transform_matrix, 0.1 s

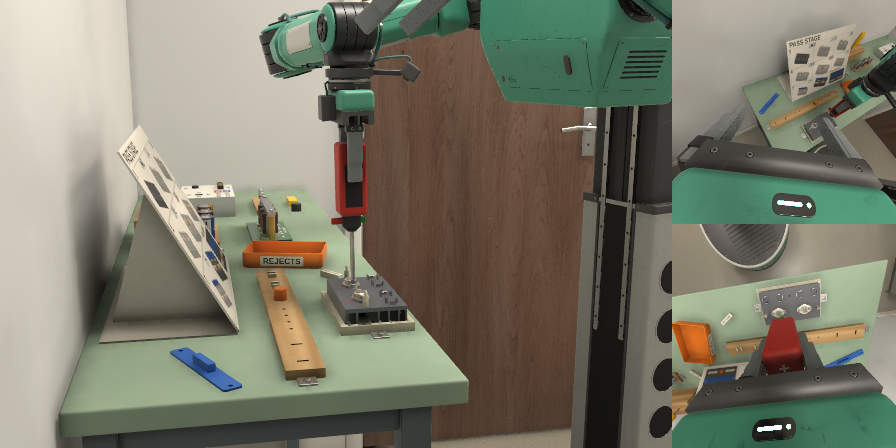R 517 33 217, -1 1 -100, 26 97 0, 42. L 612 309 423, 45 -61 -65, -80 -60 0, 110. Base. Camera 1066 1077 388, -44 -87 -21, -89 45 -1
right matrix: -0.965 0.261 -0.011 0.517 0.261 0.965 0.007 0.033 0.012 0.003 -1.000 0.217; gripper: 0.042
left matrix: 0.391 -0.801 0.453 0.612 -0.520 -0.599 -0.609 0.309 0.759 0.003 -0.651 0.423; gripper: 0.110
base: 0.000 0.000 0.000

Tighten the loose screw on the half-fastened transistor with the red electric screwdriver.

right matrix: -0.959 0.283 -0.013 0.518 0.283 0.959 0.002 0.033 0.013 -0.002 -1.000 0.210; gripper: 0.032
left matrix: 0.392 -0.801 0.452 0.613 -0.520 -0.599 -0.609 0.310 0.759 0.004 -0.652 0.422
